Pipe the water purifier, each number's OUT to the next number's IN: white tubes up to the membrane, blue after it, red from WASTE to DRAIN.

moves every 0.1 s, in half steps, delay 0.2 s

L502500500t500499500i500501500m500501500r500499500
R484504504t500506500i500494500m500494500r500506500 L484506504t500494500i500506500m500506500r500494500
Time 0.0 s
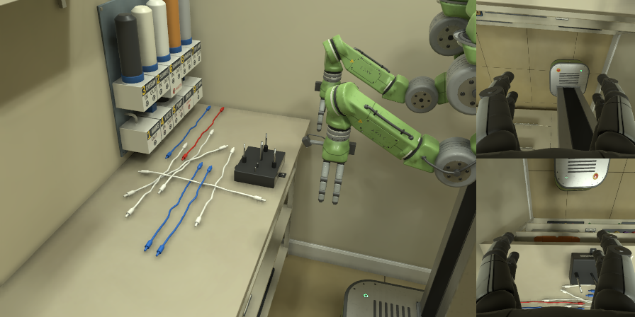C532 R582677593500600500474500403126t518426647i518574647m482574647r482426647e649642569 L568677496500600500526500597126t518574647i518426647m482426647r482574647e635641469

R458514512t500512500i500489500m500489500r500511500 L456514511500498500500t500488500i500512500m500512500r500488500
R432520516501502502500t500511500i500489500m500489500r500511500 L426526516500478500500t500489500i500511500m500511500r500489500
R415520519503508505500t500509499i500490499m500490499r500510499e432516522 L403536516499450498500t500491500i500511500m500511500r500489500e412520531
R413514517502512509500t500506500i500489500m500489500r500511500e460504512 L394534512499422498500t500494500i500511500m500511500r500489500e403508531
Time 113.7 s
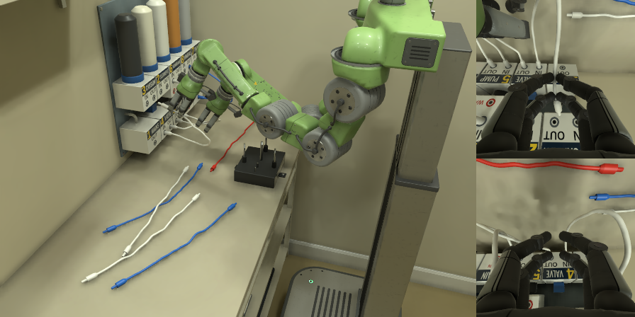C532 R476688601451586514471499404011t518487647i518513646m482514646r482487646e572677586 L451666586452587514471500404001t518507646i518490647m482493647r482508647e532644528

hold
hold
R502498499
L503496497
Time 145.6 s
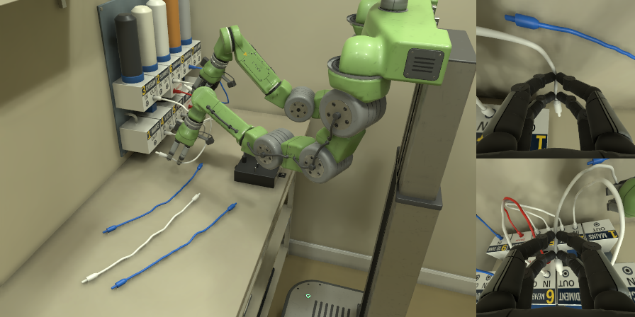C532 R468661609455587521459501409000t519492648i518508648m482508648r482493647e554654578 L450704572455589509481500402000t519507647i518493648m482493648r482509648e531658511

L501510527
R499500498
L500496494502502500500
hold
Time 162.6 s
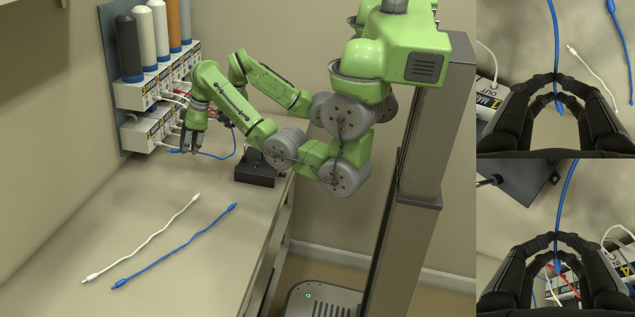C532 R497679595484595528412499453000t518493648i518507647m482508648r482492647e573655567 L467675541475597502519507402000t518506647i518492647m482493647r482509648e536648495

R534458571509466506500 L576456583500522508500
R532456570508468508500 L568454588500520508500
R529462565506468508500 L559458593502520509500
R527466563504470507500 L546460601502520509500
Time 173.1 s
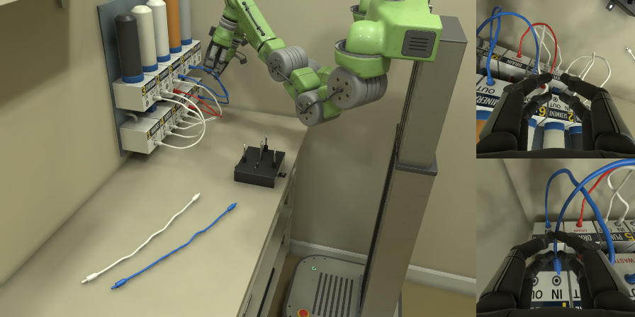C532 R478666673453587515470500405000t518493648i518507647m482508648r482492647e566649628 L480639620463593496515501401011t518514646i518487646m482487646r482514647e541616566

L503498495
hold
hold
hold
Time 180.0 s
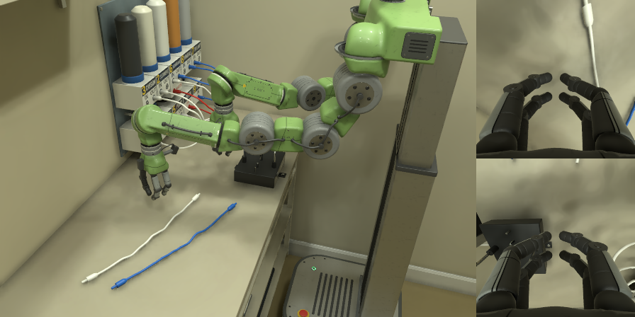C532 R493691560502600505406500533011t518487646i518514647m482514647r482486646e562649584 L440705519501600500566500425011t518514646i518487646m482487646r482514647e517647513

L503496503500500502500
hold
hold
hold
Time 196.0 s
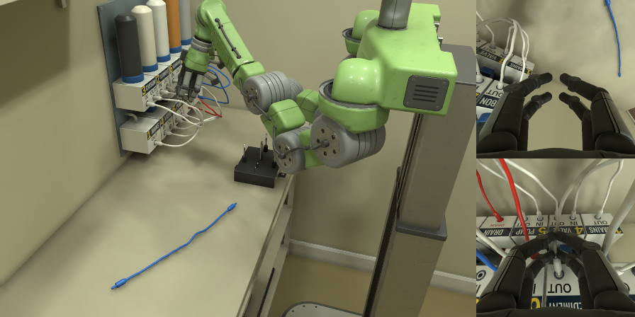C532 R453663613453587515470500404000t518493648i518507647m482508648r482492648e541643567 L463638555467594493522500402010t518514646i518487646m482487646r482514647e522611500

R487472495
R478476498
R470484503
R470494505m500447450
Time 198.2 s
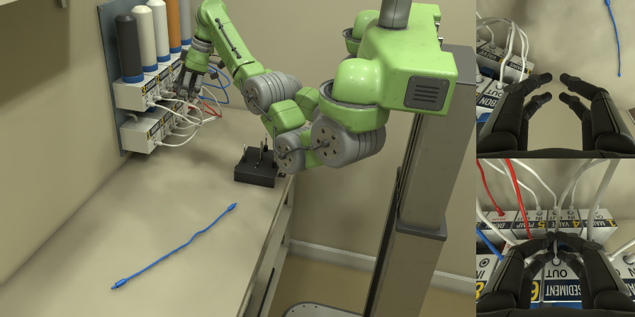C532 R452658612452587515471500404002t519491646i518508645m482510647r482490646e540640567 L463638555467594493522500402010t518514646i518487646m482487646r482514647e522612500

Rt500498500i500506501m500503500r500497500
Rm500500501r500500501
R512482495t500501500m500499500 L497504481500498500500
R525456490i500500501r500501500 L490512458500494498500
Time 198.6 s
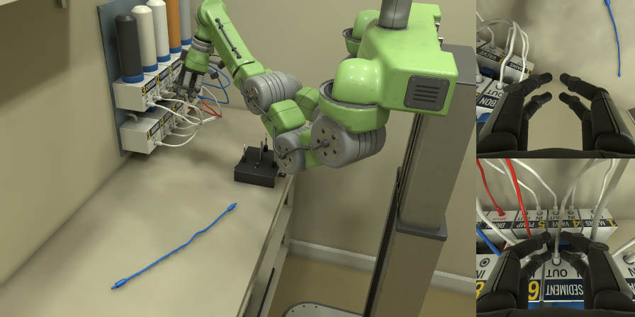C532 R452658612452587515471500404014t519486646i518516647m482515647r482485646e540640567 L463638555467594493522500402010t518514646i518487646m482487646r482514647e522612500

R534440480500508498500i500498500 L483524430501490496500
R534446465499518496500i500497500 L477532405501488494500
R528462447498532491500 L472540392502486492500
R522478429497544489500 L468546391502486492500
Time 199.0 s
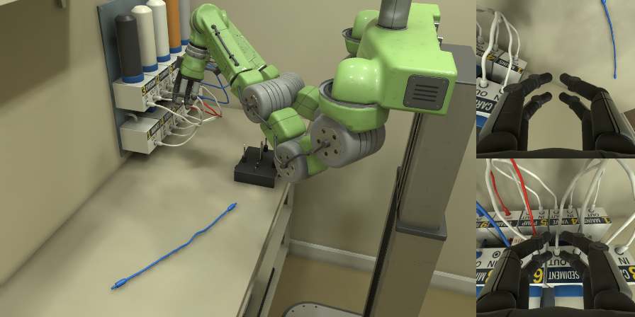C532 R457649610453587517467500406013t519486647i518516647m482514647r482486647e541638566 L460641545469595492527500404010t518514646i518487646m482487646r482514647e522615495

R518496412493550486500 L468550393502486492500
R517510403491554485500 L469554395502486492500
R514522398491554487500 L472558400504484493500
R509532393490552489500 L472562400504484493500e493548447
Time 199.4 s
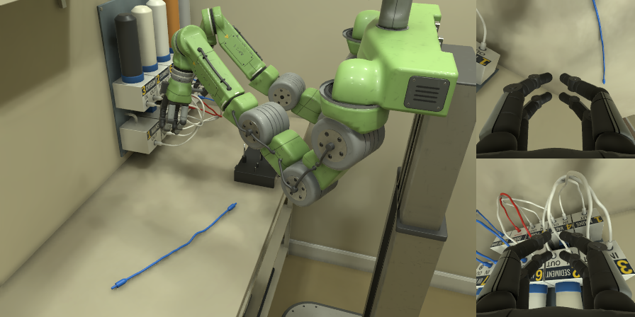C532 R463647593469591527436501423012t519486647i518514647m482513646r482486646e541634554 L453653520475597491537501407010t518514646i518487646m482487646r482514647e519627479

R508540388488552491500 L473564402504486493500e495546447
R508546388487552493500 L476562407503486495500e496544450
R509556393487550495500 L479562412503486495500
R512562398488546497500e504508462 L483560415504488493500
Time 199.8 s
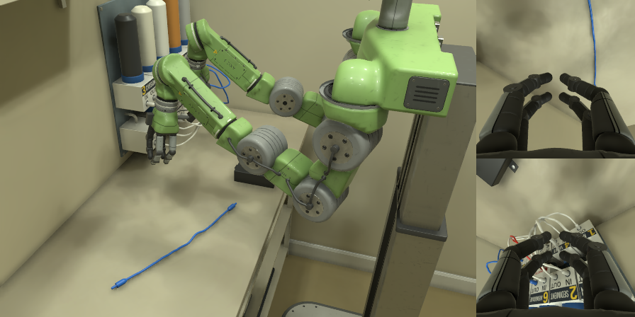C532 R465655571486595528412501453012t519486647i518514647m482513646r482486646e540634543 L447666500481598492547502412010t518514646i518487646m482487646r482514647e519637468

R518570404488544497500e511514466 L484560417504488493500e496524476
R523574409488542499500 L488562418504488493500
R526578414486542498500e512532476 L490562419504488493500
R529578419486542498500e507512487 L488562418504488493500e490548466
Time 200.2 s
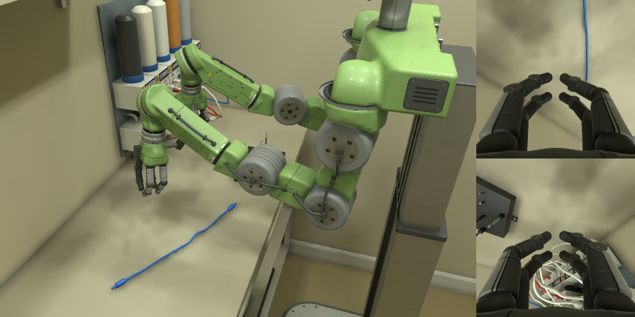C532 R468669550496597524401500483012t519486647i518514647m482513646r482486646e542639535 L443679483487599494555502416010t518514646i518487646m482487646r482514647e519644459

R533578420486542498500e511500490 L488562418504488493500e488544468
R537576421488544499500 L490564419504488493500
R543570420486544498500 L490562417504488493500
R549570420485544500500 L492564417504486491500
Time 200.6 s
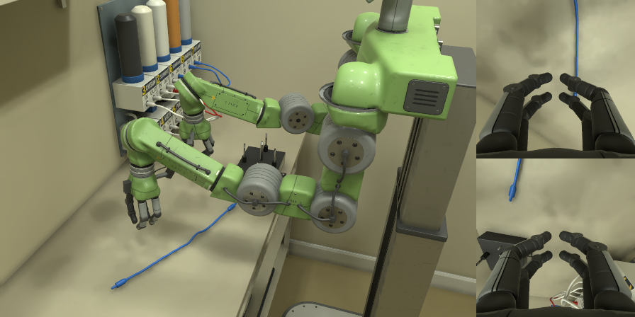C532 R473684535503599516400501510012t519486647i518514647m482513646r482486646e545641532 L441691468493600496561502421010t518514646i518487646m482487646r482514647e517651453

R553564423485544500500 L492556426504488493500
R555562423484544500500 L494548436503490495500
R551554430485540500500 L496530460
R545546443487532501500 L500512484500498498500
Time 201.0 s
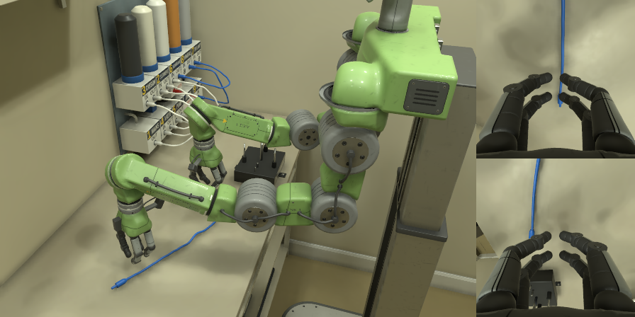C532 R483698517507600505409504541012t519486647i518514647m482513646r482486646e552653529 L439704451499600500568500427010t518514646i518487646m482487646r482514647e515657446

R532530463491522502500 L502500499
R516512486
hold
hold
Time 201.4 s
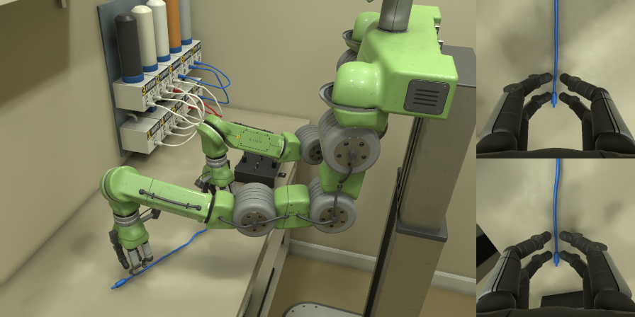C532 R491707506506600497419506558012t519486647i518514647m482513646r482486646e560665528 L439707448501600500569500428010t518514646i518487646m482487646r482514647e514659444

hold
hold
hold
R503498503 L503496503
L503496505
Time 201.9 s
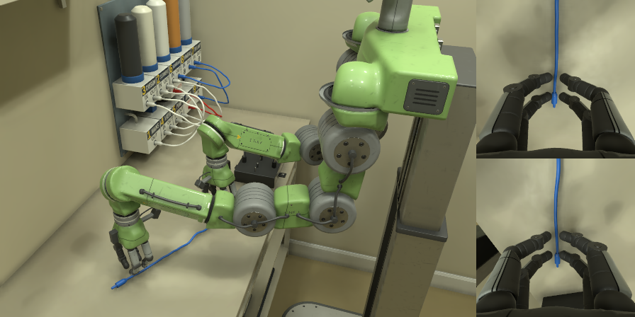C532 R491707506506600496419507558012t519486647i518514647m482513646r482486646e559665528 L438707448500600500569500428010t518514646i518487646m482487646r482514647e514659444

hold
hold
R501502502 L502502499
R508522510500498500500 L499520496500504502500
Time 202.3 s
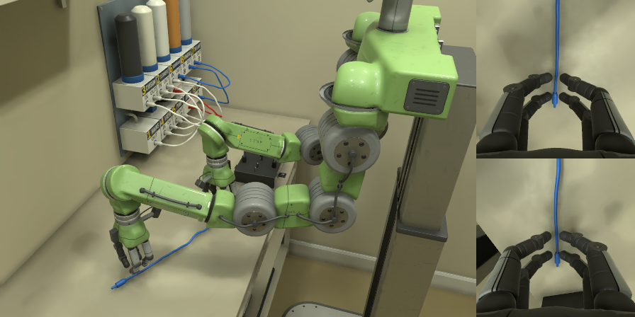C532 R491707507506600496419507558012t519486647i518514647m482513646r482486646e560665528 L439707448500600500569500428010t518514646i518487646m482487646r482514647e514658444

R512542518500496500500 L495540495500508502500
R511544515 L497542497
R504530507 L500530500
R501516502 L502514500500500500500
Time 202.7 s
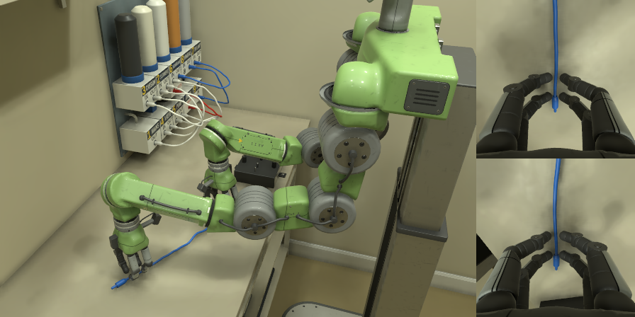C532 R493713509506600497418507557012t519486647i518514647m482513646r482486646e562669529 L438714447500600500566500425010t518514646i518487646m482487646r482514647e514662444

hold
Ri500501500 Lt500497499i500505498m500506498r500494498
Lt500491497i500513495m500513495r500487495
Rt500503500i500498500m500498500r500502500 Lt500485493i500522489m500523489r500477489
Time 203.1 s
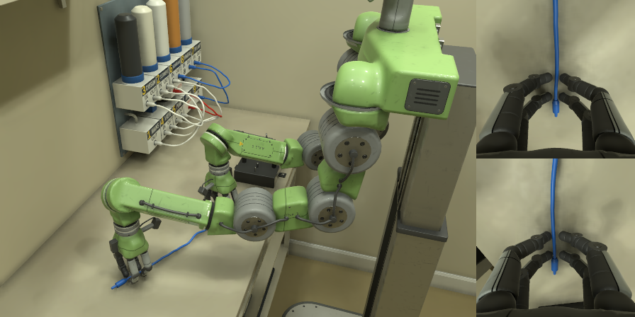C532 R492715509505600496418506557010t519486647i518513646m482513646r482486646e562670529 L437715447500600500566500425010t518513646i518487646m482487646r482513646e514662444

Rt500505500i500497501m500496501r500505500 Lt500475486i500535477m500536476r500464476
Rt500505500i500497501 Lt500466476i500546461m500546460r500454460
Rt500505500i500496501m500496501r500505500
Rt500506500i500495500m500495500r500505500
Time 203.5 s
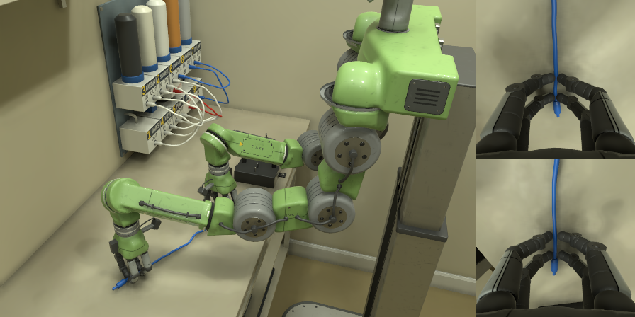C532 R492715509505600497418506557005t519490647i518511646m482511646r482489647e562670529 L437715447500600500566500425001t518509644i518491645m482492644r482509645e514662444

Ri500495500m500494500r500506500 Lr500454461
Rt500503498i500498499m500493499r500507499
Rt500502498m500492499r500508499
Rt500512495i500486494m500486494r500514493
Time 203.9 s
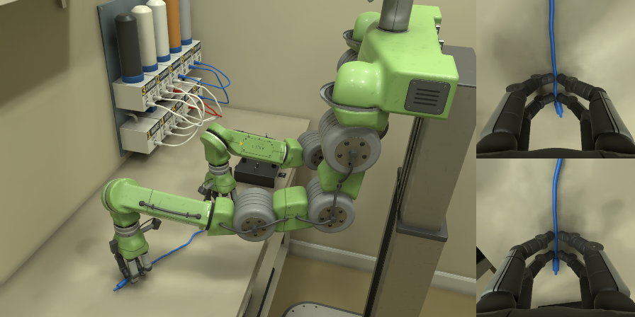C532 R492714509505600497418506557003t518491648i518510648m482509648r482491648e562670529 L437715447500600500566500425001t518508644i518491644m482493644r482509644e514662444

Rt500527486i500466480m500466478r500535477
Rt500538473i500451461m500451458r500549457
Rt500541468i500447452m500448451r500552450
R504502499498498500500 L503496503
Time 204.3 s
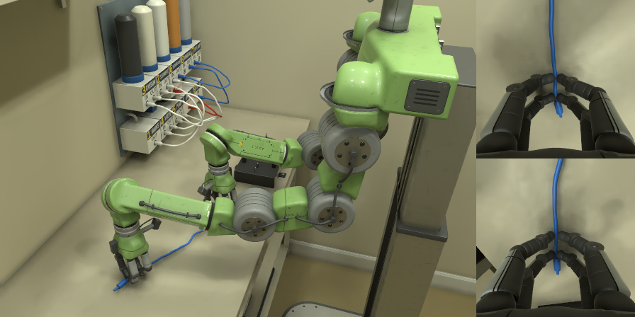C532 R492714509505600497418506557002t518493648i518511647m482509648r482492648e562670529 L437715447500600500566500425001t518508644i518491644m482493644r482509644e514662444

R503482503500492498500i500448453r500551451 L504474507500504502500
R499458510507484498500 L504444516497510503500
R490440524513470497500 L507420537496518507500
R484438537519456499500e483464496 L512410559493524511500e512460526
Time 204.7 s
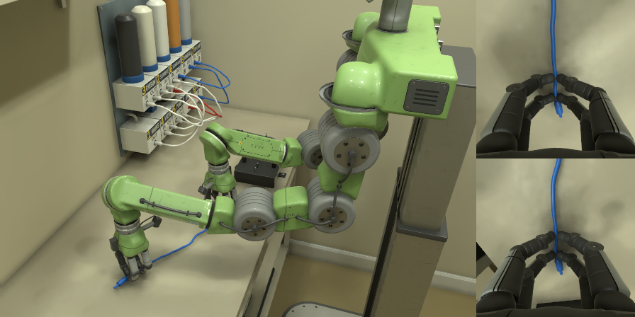C532 R492711510506600499415506552001t518493647i518510647m482509647r482493647e561667529 L438710449499600499564500423001t518508644i518491644m482493644r482509644e515661444

R479444550521450499500 L514412576493528511500
R476452560521452499500 L511418585495528511500
R477458566521454497500 L510426589495526511500
R478458569523454500500 L509430593495526511500
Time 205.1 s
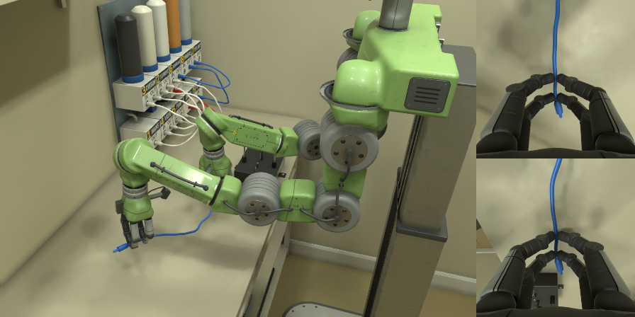C532 R488700518505599513403502526001t518493647i518510647m482509647r482493647e557660528 L439694460492600496551501414001t518508644i518491644m482493644r482509644e517655449

R482456570522456502500 L511434596498526510500
R486452573520456501500 L511436596498524510500
R489444574520456501500e509492513 L512438598499524512500
R496438573520456501500e511504513 L512440600499526512500
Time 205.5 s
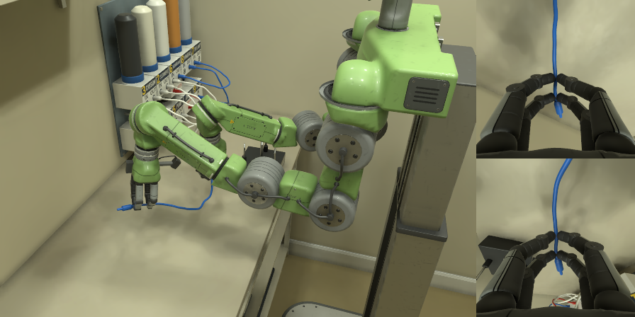C532 R483690535498595530401501490001t518493647i518510647m482509647r482493647e557652530 L441679482482598496532501405001t518508644i518491644m482493644r482509644e518647459

R502428575518456503500e513510516 L514444600499526512500e501466546
R505420578516456504500 L513446602499524512500
R504420580513456505500 L515450603499524512500
R503422583511454507500 L515452603498524514500
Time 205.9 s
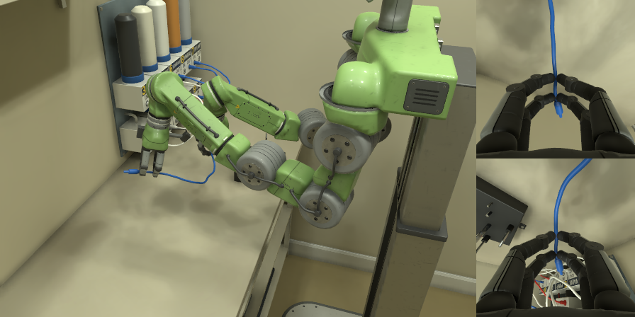C532 R482678550486591538407502463001t518493647i518510647m482509647r482493647e559653532 L442668501474597498516502401001t518508644i518491644m482493644r482509644e518642465

R500430587509452506500 L515454603500524515500
R496438588507452506500 L515456603500524515500
R493444591505452503500 L517458603500526515500
R493450593503452503500 L517460603502526515500
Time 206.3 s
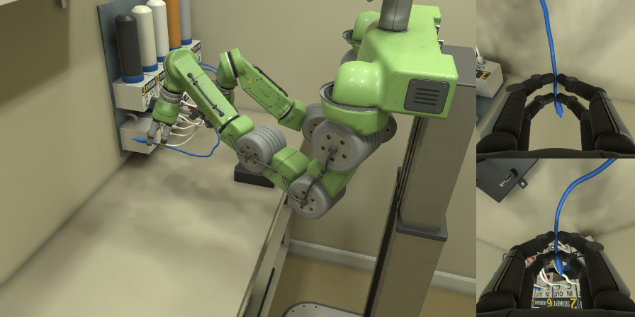C532 R481662567469588536425501434001t518493647i518510647m482509647r482493647e563652537 L445658523465594502498501400001t518508644i518491644m482493644r482509644e518637476

R491456593501452502500 L516460605502524515500
R491460591500454502500 L517462601502524515500
R492466580500458502500 L516468589503522513500
R494472563500466502500e488486532 L514474568504518509500e507480531
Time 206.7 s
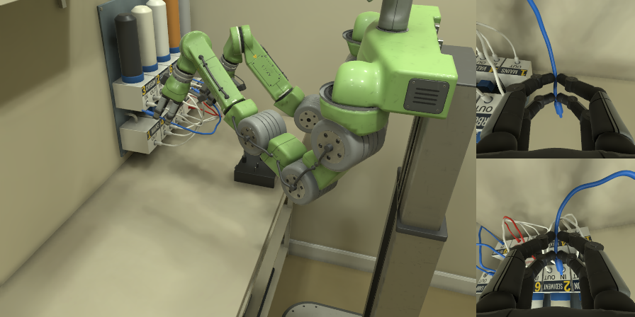C532 R478653587457587524452501412001t518493647i518510647m482509647r482493647e560649547 L448650546456590509481500402001t518508644i518491644m482493644r482509644e519632488

R498484532501482502500 L508484535502510507500
R500492508502494500500 L502492507
L501500494502500500500
hold
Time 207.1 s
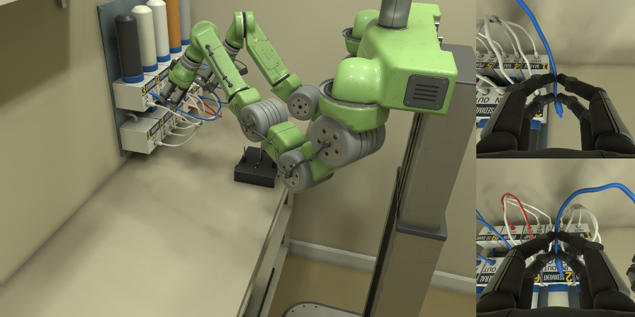C532 R477648598452587514471500404001t519493647i518510647m482509647r482493647e557643557 L450646559452587514470499404001t518508644i518491644m482493644r482509644e520628495

hold
hold
R501498496 L502500499
R501498494 L501500496
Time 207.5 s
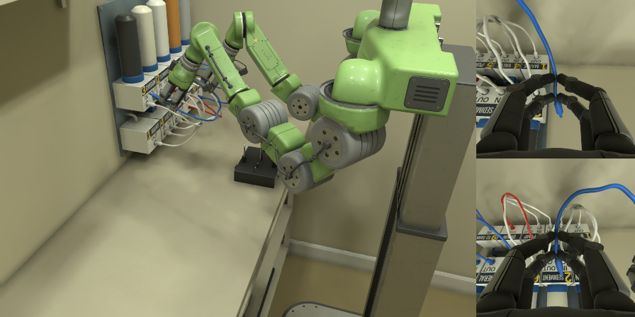C532 R477648598452587515470500404001t519493647i518510647m482509647r482493647e557643557 L449646558452587515471500404001t518508644i518491644m482493644r482509644e520628495

hold
hold
hold
hold
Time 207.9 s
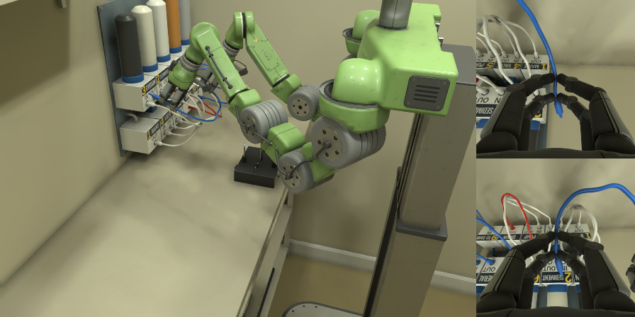C532 R477648598452587515470500404001t519493647i518510647m482509647r482493647e557643556 L449646558452587515471500404001t518508644i518491644m482493644r482509644e520629495

B500498500
B500492500
B500486500
B500487500
hold
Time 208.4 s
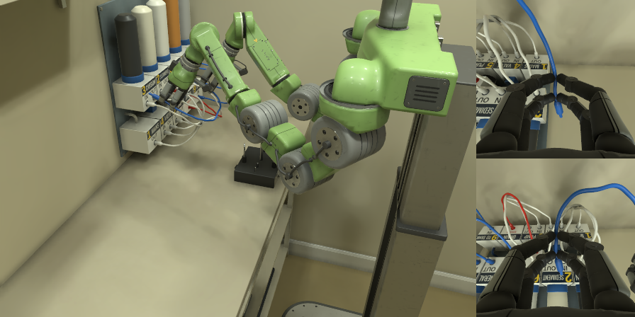C532 R477648598452587515470500404001t519493647i518510647m482509647r482493647e557643558 L449646559452587515471500404001t518508644i518491644m482493644r482509644e521629496

B500498500
hold
B500499500
B500498500
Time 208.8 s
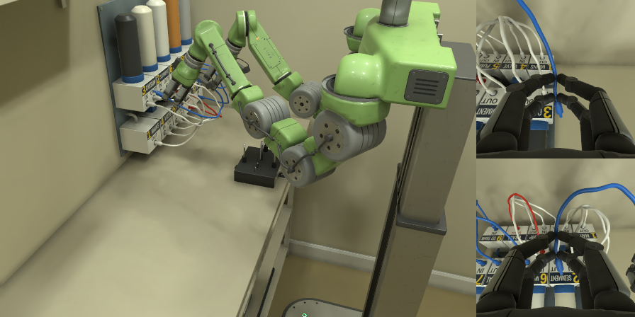C532 R479649603452587515470500405001t519493647i518510647m482509647r482493647e558643561 L451646564452587514471500404001t518508644i518491644m482493644r482509644e522629499

B500497500
B500496500
B500495499
B500494500
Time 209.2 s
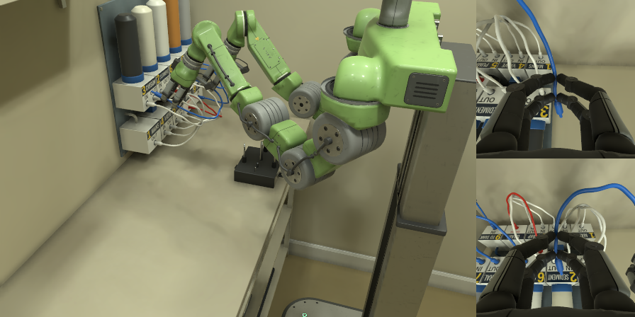C532 R478648602452587515470500404001t519493647i518510647m482509647r482493647e559643562 L451646563452587515471500404001t518508644i518491644m482493644r482509644e522629500

B500494500
B500494500
B500494500
B500493500
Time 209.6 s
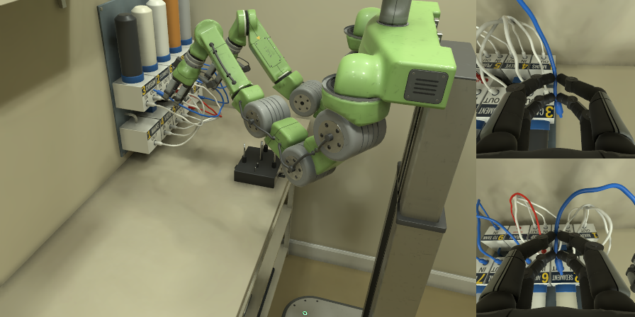C532 R479648605452587515470500405001t519493647i518510647m482509647r482493647e560643564 L452646566452587515471500404001t518508644i518491644m482493644r482509644e523629503

B500492500
B500492500
B500491500
B500491500
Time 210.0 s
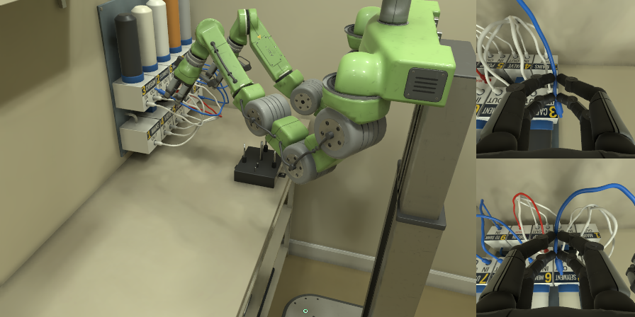C532 R480648608452587515470500405001t519493647i518510647m482509647r482493647e561643567 L453646569452587515471500404001t518508644i518491644m482493644r482509644e524629506

B500490500
B500490500
B500490500
B500490500
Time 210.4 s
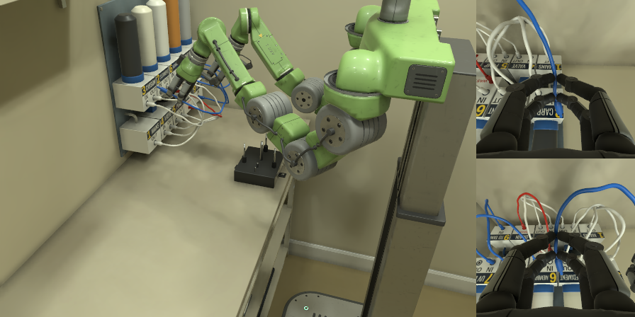C532 R482648612452587515470500405001t519493647i518510647m482509647r482493647e562643571 L454646572452587515471500404001t518508644i518491644m482493644r482509644e525629509

B500489500
B501489500
B501489500
B500489499
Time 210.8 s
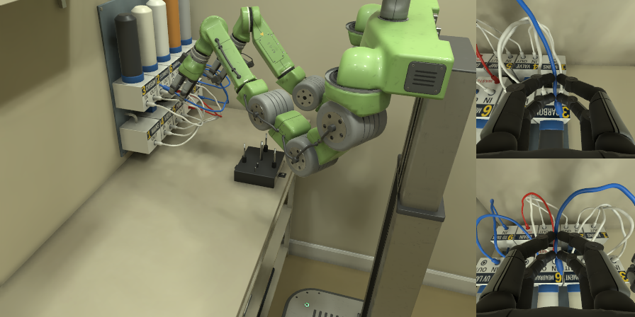C532 R483648615452587515470500405001t519493647i518510647m482509647r482493647e563643574 L455646576452587515471500404001t518508644i518491644m482493644r482509644e526629512

B500488500
B500489500
B500489500
B500489500
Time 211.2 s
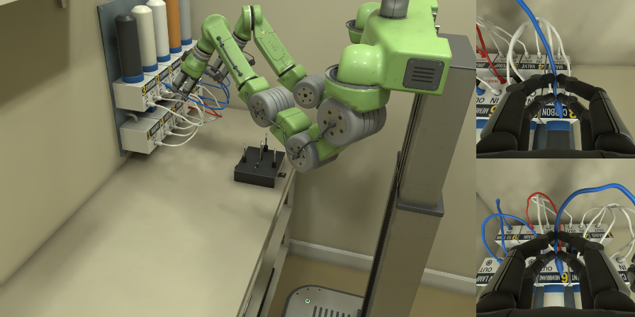C532 R484648621452587515470500405001t519493647i518510647m482509647r482493647e564643580 L456646581452587515471500404001t518508644i518491644m482493644r482509644e527629518

B500488500
B500488500
B500489500
B500489500
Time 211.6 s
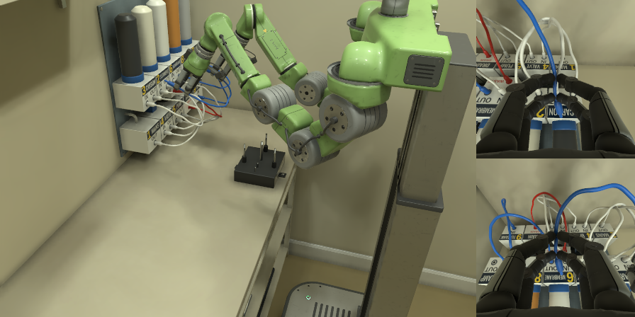C532 R486648625452587515470500405001t519493647i518510647m482509647r482493647e566643585 L458646586452587515470500404001t518508644i518491644m482493644r482509644e529629523

B500489500
B500489500
B500490500
B500490499
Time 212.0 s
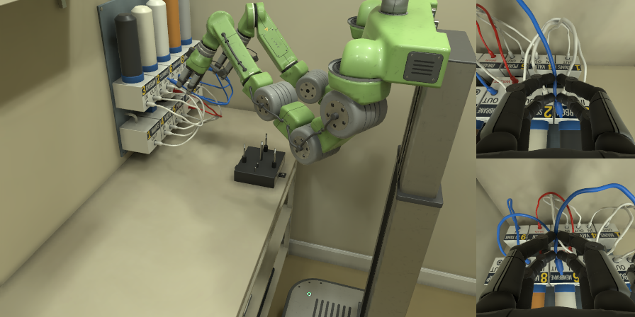C532 R487648629452587515470500405001t519493647i518510647m482509647r482493647e567643588 L459646590452587515470500404001t518508644i518491644m482493644r482509644e530629526

B500491499
B500491500
B500491500
B500491500
